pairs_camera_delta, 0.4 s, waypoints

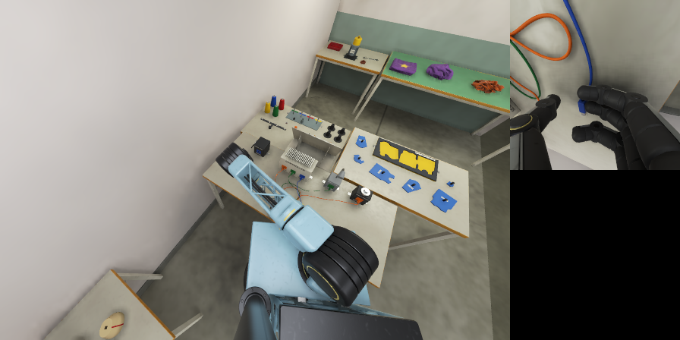R 156 271 1246, -8 11 99, -58 80 -13, 45, tips 0 -74 176, 30 -16 153, 0 -6 165, -30 -22 139. Base. Camera 1212, 0 -53 -85

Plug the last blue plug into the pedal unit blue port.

position x=-2 y=-1 z=+3 rotation rx=-0.4 ry=+1.0 rz=+0.4 grip=+8 thumb thumb_x=+0 thumb_y=-8 thumb_z=+0 index index_x=+0 index_y=-1 index_z=-3 middle middle_x=+0 middle_y=+0 middle_z=+0 ring ring_x=+0 ring_y=+0 ring_z=+0 | base forward=+0 left=+0 turn_left=+0.0
